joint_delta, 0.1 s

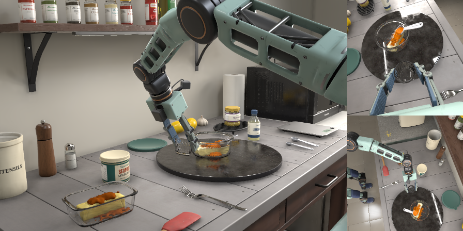R joints -3 62 -32 61 -2 55 79, 664 -277 107, 1 -51 -86, -100 -1 0, 60. Torso joints 428. Camera -41 544 422, 66 -72 -21, -74 -67 -2

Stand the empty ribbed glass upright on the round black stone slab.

R454540442517458461564489
